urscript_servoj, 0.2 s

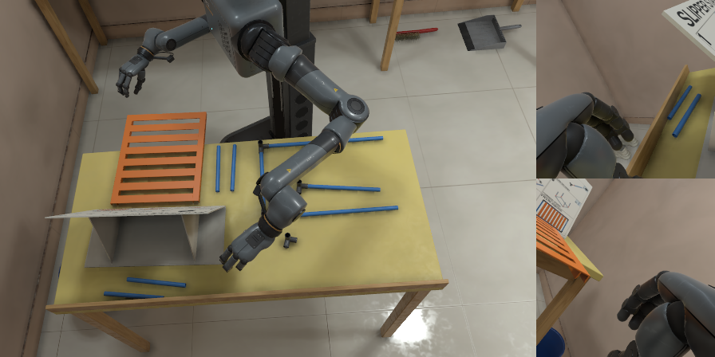R joints -28 22 -14 135 29 -30 -15, 465 -173 786, 52 26 -82, 74 35 58, 35, tips 16 21 123, 26 72 124, 6 72 124, -13 40 67. L joints -42 60 48 105 85 -46 3, 402 659 921, 35 -13 -93, -89 -36 -29, 42, tips 17 -15 124, 26 -74 125, 6 -74 124, -13 -40 67. Torso joints 567. Base. Camera 453 1108 2051, -18 -47 -86, -89 46 -6
servoj([-0.4938, 0.3839, -0.2486, 2.3517, 0.5132, -0.5277, -0.2658]) # right
rq_move(162) # right
set_thumb([0.016, 0.021, 0.123]) # right
set_index([0.026, 0.072, 0.124]) # right
set_middle([0.006, 0.072, 0.124]) # right
set_ring([-0.013, 0.040, 0.067]) # right
servoj([-0.7271, 1.0509, 0.8414, 1.8393, 1.4838, -0.8014, 0.0497]) # left
rq_move(143) # left
set_thumb([0.017, -0.015, 0.124]) # left
set_index([0.026, -0.074, 0.125]) # left
set_middle([0.006, -0.074, 0.124]) # left
set_ring([-0.013, -0.040, 0.067]) # left
set_torso([0.567])
set_base([0.000, 0.000, 0.0000])

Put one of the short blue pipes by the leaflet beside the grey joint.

rq_move(163) # right
set_middle([0.006, 0.073, 0.124]) # right
servoj([-0.7830, 1.0717, 0.9034, 1.8671, 1.4690, -0.8961, 0.2402]) # left
rq_move(167) # left
set_thumb([0.017, -0.020, 0.123]) # left
set_index([0.026, -0.071, 0.124]) # left
set_middle([0.006, -0.071, 0.124]) # left
set_ring([-0.013, -0.040, 0.065]) # left
set_base([0.000, 0.000, 0.0003])
